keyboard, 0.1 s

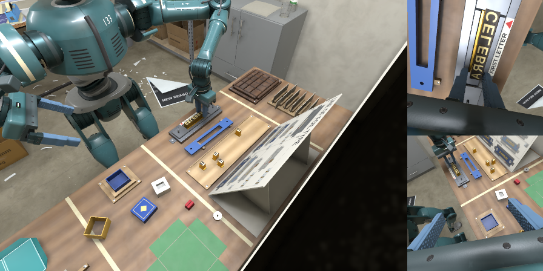R -326 395 369, 65 68 34, 46 0 -89, 110. L -6 639 673, 1 100 1, -73 0 69, 26. Base. Camera 1534, 0 76 65, 100 0 0

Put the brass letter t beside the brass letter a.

L> r6 s15 k2 j2
